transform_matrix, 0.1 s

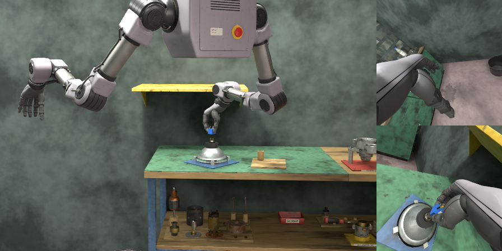R 460 -363 163, -1 0 -100, 98 19 -1, 19, tips 14 28 124, 22 62 125, 5 62 125, -12 42 56, -28 39 51. L 592 425 273, 0 0 -100, -100 0 0, 96, tips 15 12 123, 26 -105 124, 5 -106 125, -16 -106 122, -40 -102 103. Base. Camera -1390 1046 530, 81 -56 -15, -57 -82 0
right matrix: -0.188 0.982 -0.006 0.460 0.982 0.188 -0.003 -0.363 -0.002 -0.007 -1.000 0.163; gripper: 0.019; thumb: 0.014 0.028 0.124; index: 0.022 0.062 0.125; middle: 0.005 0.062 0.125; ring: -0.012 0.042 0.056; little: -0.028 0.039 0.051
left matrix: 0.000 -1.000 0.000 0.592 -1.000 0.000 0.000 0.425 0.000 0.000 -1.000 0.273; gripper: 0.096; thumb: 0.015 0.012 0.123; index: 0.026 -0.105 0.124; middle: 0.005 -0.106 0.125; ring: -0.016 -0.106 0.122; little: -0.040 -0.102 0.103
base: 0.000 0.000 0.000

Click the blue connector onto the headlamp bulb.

right matrix: -0.197 0.980 0.011 0.459 0.980 0.197 0.006 -0.361 0.004 0.012 -1.000 0.156; gripper: 0.004; thumb: 0.023 0.077 0.096; index: 0.020 0.036 0.113; middle: 0.005 0.036 0.110; ring: -0.011 0.041 0.056; little: -0.027 0.039 0.052
